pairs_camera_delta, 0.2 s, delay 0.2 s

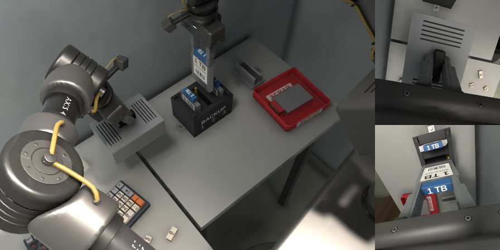R 39 -180 963, 4 55 84, -61 -65 45, 47. L -145 -19 900, 31 33 89, 61 65 -46, 15. Camera 968, -5 -54 -84

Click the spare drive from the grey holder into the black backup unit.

R: position x=+0 y=+22 z=+33 rotation rx=-0.2 ry=-0.2 rz=+0.1 grip=-10 | L: position x=+1 y=-1 z=+0 rotation rx=-0.1 ry=+0.0 rz=+0.0 grip=-15
